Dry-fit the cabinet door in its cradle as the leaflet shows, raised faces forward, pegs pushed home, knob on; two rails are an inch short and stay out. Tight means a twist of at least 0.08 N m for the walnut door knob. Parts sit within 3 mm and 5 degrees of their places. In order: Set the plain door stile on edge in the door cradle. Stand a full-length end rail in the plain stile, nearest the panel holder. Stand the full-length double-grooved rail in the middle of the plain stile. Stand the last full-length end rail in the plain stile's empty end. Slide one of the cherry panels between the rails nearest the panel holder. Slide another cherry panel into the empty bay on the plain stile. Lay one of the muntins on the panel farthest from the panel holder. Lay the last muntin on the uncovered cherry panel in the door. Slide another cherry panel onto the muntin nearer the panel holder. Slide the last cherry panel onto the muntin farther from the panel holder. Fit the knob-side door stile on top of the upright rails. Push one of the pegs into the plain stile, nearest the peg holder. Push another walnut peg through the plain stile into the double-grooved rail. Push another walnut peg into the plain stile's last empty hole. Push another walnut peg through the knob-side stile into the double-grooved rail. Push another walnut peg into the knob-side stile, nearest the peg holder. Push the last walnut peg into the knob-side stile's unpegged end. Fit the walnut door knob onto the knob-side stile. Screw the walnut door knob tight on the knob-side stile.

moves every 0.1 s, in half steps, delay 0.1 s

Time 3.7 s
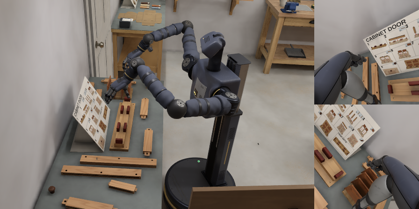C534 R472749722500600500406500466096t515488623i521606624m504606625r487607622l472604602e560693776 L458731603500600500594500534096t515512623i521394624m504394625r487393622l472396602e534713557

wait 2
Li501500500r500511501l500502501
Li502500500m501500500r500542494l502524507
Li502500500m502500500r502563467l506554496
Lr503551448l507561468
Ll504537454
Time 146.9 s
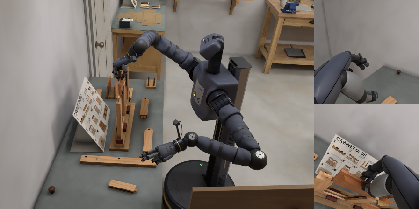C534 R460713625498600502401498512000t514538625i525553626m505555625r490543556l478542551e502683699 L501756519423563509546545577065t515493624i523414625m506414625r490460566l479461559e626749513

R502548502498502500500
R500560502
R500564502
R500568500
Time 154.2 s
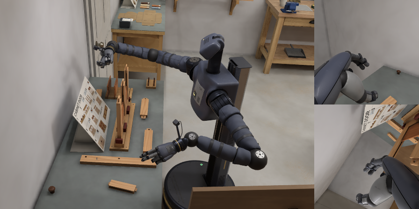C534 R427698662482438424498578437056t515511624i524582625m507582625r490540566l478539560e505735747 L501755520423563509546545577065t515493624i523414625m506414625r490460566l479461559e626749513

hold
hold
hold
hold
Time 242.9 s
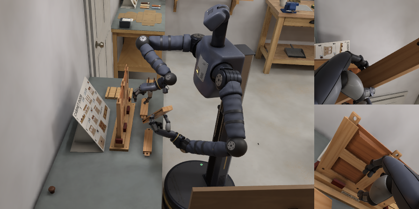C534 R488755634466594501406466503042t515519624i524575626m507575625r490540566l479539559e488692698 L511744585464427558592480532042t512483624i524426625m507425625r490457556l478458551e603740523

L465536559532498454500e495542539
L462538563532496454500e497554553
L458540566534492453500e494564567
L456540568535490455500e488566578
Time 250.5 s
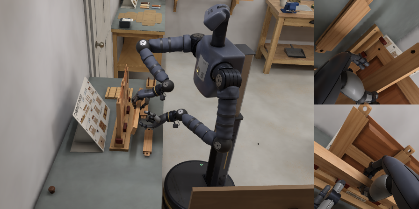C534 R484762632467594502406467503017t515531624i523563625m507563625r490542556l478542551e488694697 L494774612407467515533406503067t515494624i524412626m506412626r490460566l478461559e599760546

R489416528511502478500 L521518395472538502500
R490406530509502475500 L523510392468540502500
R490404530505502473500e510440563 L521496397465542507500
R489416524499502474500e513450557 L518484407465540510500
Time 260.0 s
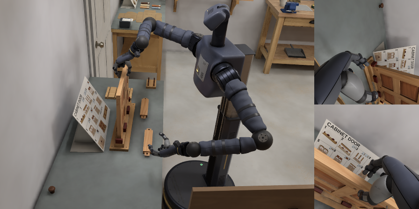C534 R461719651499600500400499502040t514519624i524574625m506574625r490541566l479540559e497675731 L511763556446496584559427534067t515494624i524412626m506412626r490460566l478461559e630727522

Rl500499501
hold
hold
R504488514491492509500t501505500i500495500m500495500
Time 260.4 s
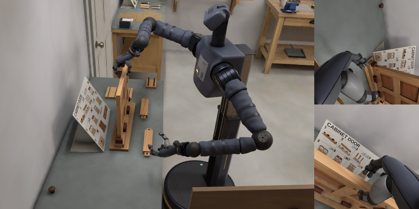C534 R461719651499600500400499502040t514519624i524574625m506574625r490541566l478539560e497674731 L511763556446496584558426534067t515494624i524412626m506412626r490460566l478461559e630727522

R508478529482484516500
R510470547476476521500i500495500
R511466557471472524500t500504500i500496500m500496500
R514466561467470526500t500501500i500499500m500499500
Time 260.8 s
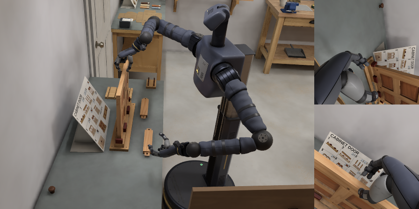C534 R462713659485597482402483487029t515525624i524568625m506569625r490541566l478539560e508679751 L511763556446496584558426534067t515494624i524412626m506412626r490460566l478461559e630727522

R514470563465468529500t500508498i499496499m500496499r500500499l501501499
R516476564465470529500t500501500i500499500m500499500r500499500l501500500
R519482568467474528500t500508498i500496499m500496499r500500499l500500499
R519490572467478528500t500498501i500501501m500500501r500500501l500500501
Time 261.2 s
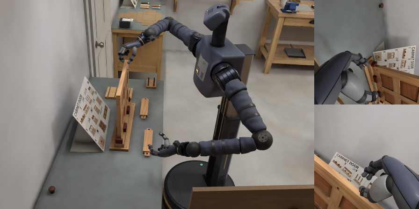C534 R465707672473584454413457474022t515529624i524565625m506566625r490540566l479539559e536687772 L511763556446496584559426534067t515494624i524412626m506412626r490460566l478461559e630727522

R521496572465482527500t500504500i500498500m500498500r500500499l500500499
R523502572467484526500t500496502i500502501m500501501r500500501l500500501
R523508572471486528500t500498501i500501500
R523512572473488528500
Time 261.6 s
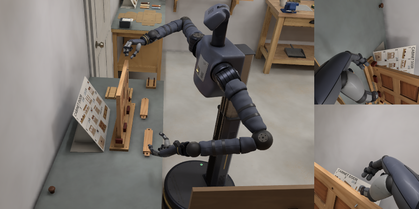C534 R470707687464564432428435477022t515529625i524566625m506566625r490540566l478539560e562687779 L511763556446496584559427534067t515494624i524412626m506412626r490460566l478461559e630727522

R525516569475490527500t500499500
R526520561481492525500
R525522553484494520500
R522524544490496515500
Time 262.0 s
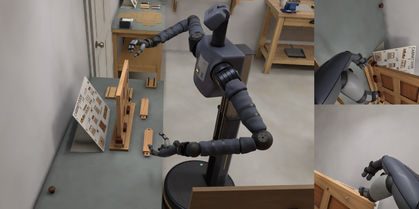C534 R475710701458546422443420484024t515528625i524566625m506566625r490540567l478539560e573684780 L511763556446496584559427534067t515494624i524412626m506412626r490460566l478461559e630727522

R519524538494496515500
R522528544496494519500
R529538555501494520500
R536550564507490523500
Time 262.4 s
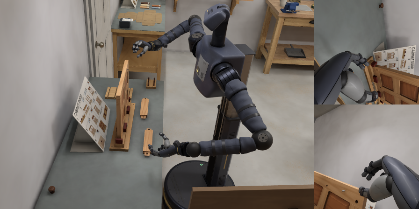C534 R480717712455538419455412485024t515528625i524566625m506566625r490540567l478539560e575683780 L511763556446496584558426534067t515494624i524412626m506412626r490460566l478461559e630727522

R541558567515486526500
R542564563523484525500
R540568561531484522500
R536570558536484516500
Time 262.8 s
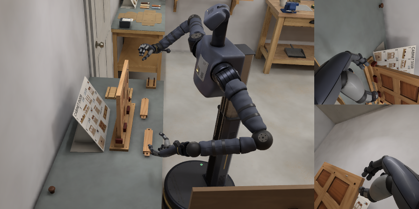C534 R489730726455542421475409466024t515528625i524566625m506566625r490540567l478539560e573683780 L511763556446496584558426534067t515494624i524412626m506412626r490460566l478461559e630727522

R533572556540482511500
R531576555545482506500
R527576553547484504500e496502501
R525576551546486498500
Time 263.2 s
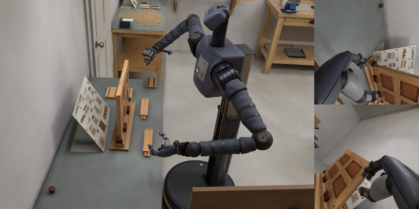C534 R496748739461563433486424436024t515528625i524566625m506566625r490540567l478539560e571683780 L511763556446496584558426534067t515494624i524412626m506412626r490460566l478461559e630727522

R525578551546486494500
R525578551545488490500
R520578550543492487500
R516580550540496481500
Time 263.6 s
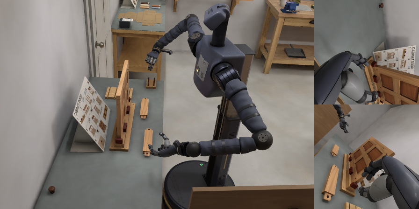C534 R502766751471584455489450414024t515528625i524566625m506566625r490540567l478539560e567682779 L511763556446496584558426534067t515494624i524412626m506412626r490460566l478461559e630727523

R517580552537498477500
R516580550537500475500
R516580550537500475500
R514574547533500478500
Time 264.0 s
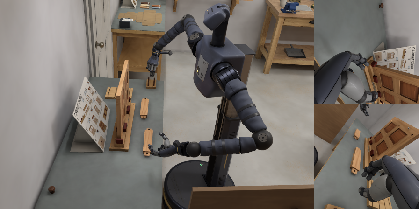C534 R506785764488597480483479404024t515528625i524566625m506566625r490540567l478539560e560684779 L511763556446496584558426534067t515494624i524412626m506412626r490460566l478461559e630727523

R511566541530500480500
R510550531522500485500
R507534521517500490500
R505518511509500495500
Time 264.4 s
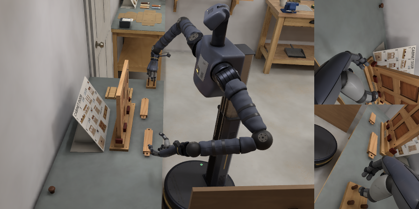C534 R509796772500600498482498402024t515528625i524566625m506566625r490540567l478539560e554688778 L511763556446496584558426534067t515494624i524412626m506412626r490460566l478461559e630727523

R500506502
hold
hold
R500518500502500500500
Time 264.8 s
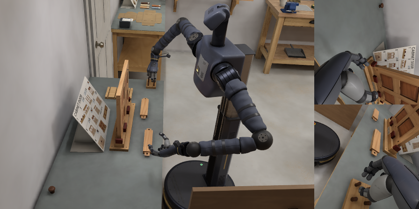C534 R509797772500600499482499402024t515528625i524566625m506566625r490540567l478539560e554688778 L511763556446496584558426534067t515494624i524412626m506412626r490460566l478461559e630727523

R500536500
R500538498
R500528500
R500514500
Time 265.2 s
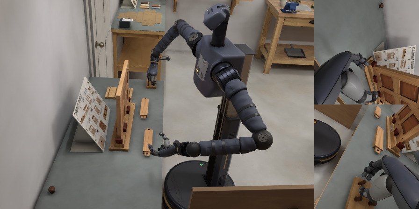C534 R509804772500600500482500402024t515528625i524566625m506566625r490540567l478539560e549692777 L511763556446496584558426534067t515494624i524412626m506412626r490460566l478461559e630727523

hold
hold
hold
Rt500505500i500496500m500495500
R500500500t500506500i500495500
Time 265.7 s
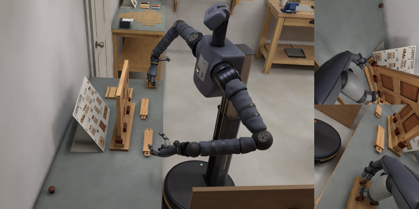C534 R509805772500600500482500402022t515528625i524566625m506565626r490540567l478539560e549693777 L511763556446496584558426534067t515494624i524412626m506412626r490460566l478461559e630727523

Rt500506500i500495500m500494500
Rt500506500i500495500m500494500
Rt500505500i500495500m500495500
Rt500505500i500495500m500494500
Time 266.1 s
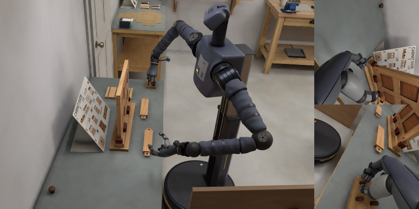C534 R509805772500600500482500402009t515535625i524560626m506558626r490540567l478539560e549693777 L511763556446496584558426534067t515494624i524412626m506412626r490460566l478461559e630727523

Rt500505500i500495500m500494500
Rt500502500i500494500m500494500
Rt500504498i500498499m500499499r500500499
Rt500509497i499497498m500499498r500500498l501500498
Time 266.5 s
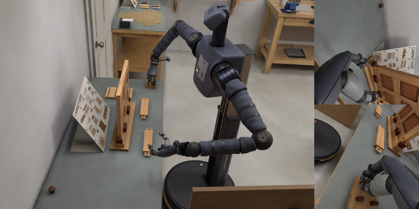C534 R509805772500600500482500402002t515537625i524555626m506553626r490540567l478539560e549693777 L511763556446496584558426534067t515494624i524412626m506412626r490460566l478461559e630727523

Rt501514495i498496498m500497497r500500497
Ri498495498r500500497l501501497
Ri498493497m500495497r500500497
Rt502509497i498491497r500500497l501500497
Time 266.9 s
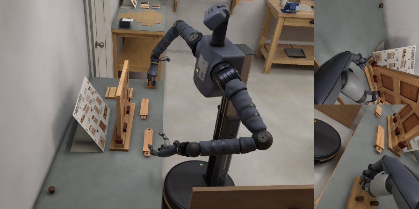C534 R509805772500600500482500402000t515541624i524557626m506552625r490540563l479540557e549693777 L511763556446496584558426534067t515494624i524412626m506412626r490460566l478461559e630727523

Rm500497499r500500497l500500498
Rr500500497l500500498
Rm500498500r500500497l500500498
R500496500
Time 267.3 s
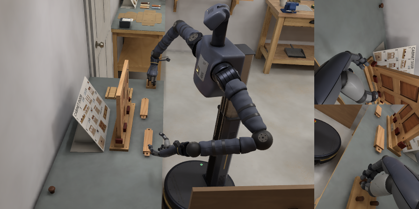C534 R509805772500600500482500402000t515541624i524557626m506551624r490540560l479540554e549693777 L511763556446496584558426534067t515494624i524412626m506412626r490460566l478461559e630727523

R500484500i498491496r500501498l500501498
R500470500
R499464496500498502500
R499464492502496504500m500499499r500501499l500501499
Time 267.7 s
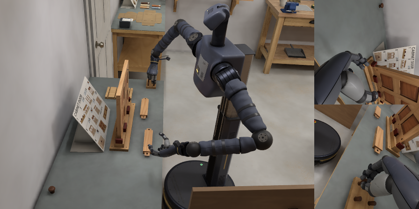C534 R509801772500600500482500402000t515541624i524557625m506551625r490541558l478541552e553689778 L511763556446496584558426534067t515494624i524412626m506412626r490460566l478461559e630727523

R495476476507494511500
R489490461511490521500e535482508
R485498441516484530500i498491497r499501499
R481498428521482538500t502509497i498492497m500499500
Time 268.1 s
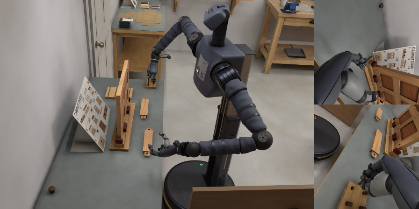C534 R507796766488599506488505401000t515541624i524557625m506551624r490542557l478542551e560685779 L511763556446496584558426534067t515494624i524412626m506412626r490460566l478461559e630727522

R480498420523478541500t502507497m500500501r500501499
R477498416524478543500t502508497i498491497m500499500r500501499
R475500416524478545500t502510497
R476502418524476545500
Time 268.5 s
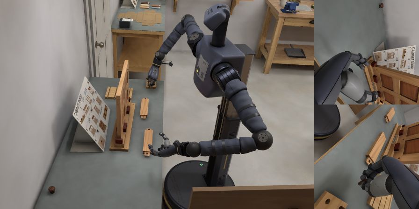C534 R501796748456588518500521402000t515541624i524557626m506551625r490543556l478542551e562684779 L511763556446496584559426534067t515494624i524412626m506412626r490460566l478461559e630727522

R476502418524476543500
R476500418524478543500i498490496
R474500419524478545500
R474500419524478545500t502508497i498491497
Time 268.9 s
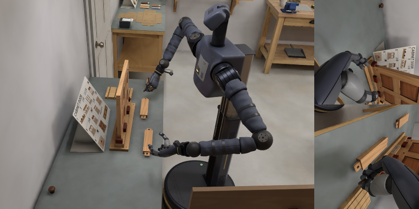C534 R494795730426564522507540409000t515541624i524557626m506552625r490543556l478542551e553691778 L511763556446496584558427534067t515494624i524412626m506412626r490460566l478461559e630727522

R474502419524478543500t502506498i498492497m500501500e424552473
R474504421524476543500t502507498
R476506422524476543500
R472502425524478543500t502506498
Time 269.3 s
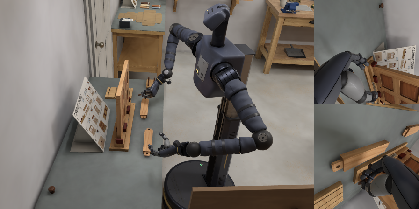C534 R488795712406531515506558419000t515541624i524556626m506552625r490543556l478542551e537703771 L511763556446496584558426534067t515494624i524412626m506412626r490460566l478461559e630727522

R475504433521482538500
R477502444518484532500
R473502465513490521500
R469502482505494511500e477512481
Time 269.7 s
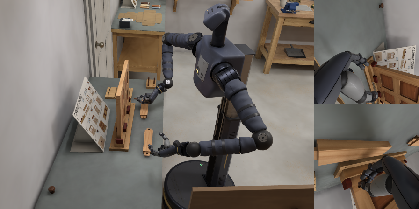C534 R482794698400503505499570428000t515541624i524556625m506552624r490543556l478542551e528714763 L511763556446496584558426534067t515494624i524412626m506412626r490460566l478461559e630727522

R479500495
hold
hold
R502500500
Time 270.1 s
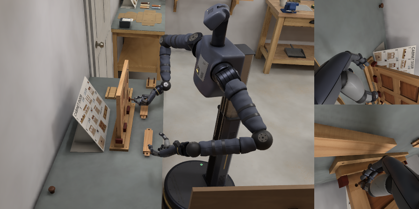C534 R479794697400500503498571429000t515541624i524556625m506552624r490543556l478542551e526714762 L511763556446496584558426534067t515494624i524412626m506412626r490460566l478461559e630727522

hold
hold
R500502500
hold
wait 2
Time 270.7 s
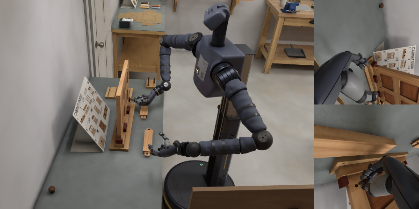C534 R479795697400500503498571429000t515541624i524556625m506552624r490543556l478542551e526714761 L511763556446496584558426534067t515494624i524412626m506412626r490460566l478461559e630727522

R494498501
R490496501500498498500
R488496502501498496500
R488496502501498494500
R488496502
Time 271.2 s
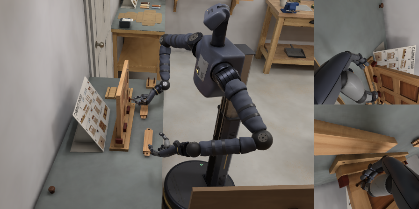C534 R477794697400502502500571430000t515541624i524556625m506552624r490543556l478542551e526712762 L511763556446496584558426534067t515494624i524412626m506412626r490460566l478461559e630727523

R488498502
R488500502
R490500499
R490500499
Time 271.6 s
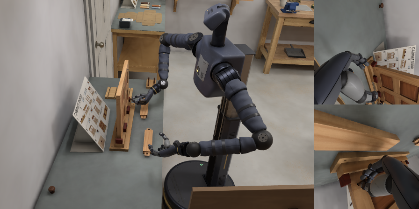C534 R474794697400504502501571430000t515541624i524556625m506552624r490543556l478542551e526712762 L511763556446496584558426534067t515494624i524412626m506412626r490460566l478461559e630727522

R492500501
R496500501
Rt503507498m500501501
hold
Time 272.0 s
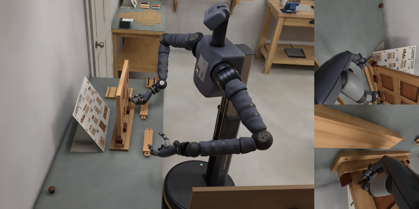C534 R473794697400503502501571430000t515541624i524556625m506552624r490543556l478542551e526712762 L511763556446496584558426534067t515494624i524412626m506412626r490460566l478461559e630727522

hold
R498500500
R494500501
R490500501500500498500
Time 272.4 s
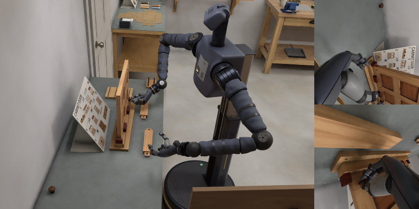C534 R472794697400503502501571430000t515541624i524556626m506552625r490543556l478542551e526712762 L511763556446496584558426534067t515494624i524412626m506412626r490460566l478461559e630727522

R490500501
R490500501
R490500501
R490500501
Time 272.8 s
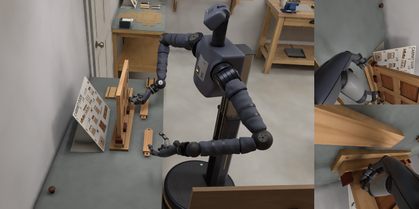C534 R470794697400504502502571430000t515541624i524556625m506552625r490543556l478542551e525711762 L511763556446496584558426534067t515494624i524412626m506412626r490460566l478461559e630727522

R490500501
R492500501
R494500501
Rt503508497
